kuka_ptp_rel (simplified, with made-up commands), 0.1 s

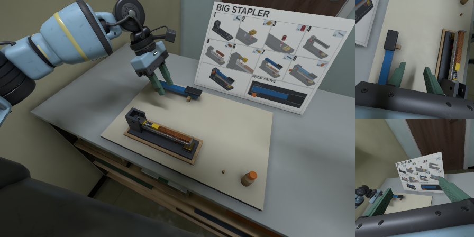R joints 100 62 -16 130 75 -84 -131, 491 -280 1193, 85 36 -38, 28 -93 -25, 110. L joints 115 39 -75 83 -75 86 -55, 577 167 907, -8 -43 -90, -99 16 1, 44. Torso joints 338. Base. Head 16 51. Camera 209 21 1232, 60 17 -78, 27 -96 0

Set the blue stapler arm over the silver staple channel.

L: PTP_REL {A1 0.41, A2 -3.20, A3 0.02, A4 -7.17, A5 -0.12, A6 0.89, A7 -3.45}
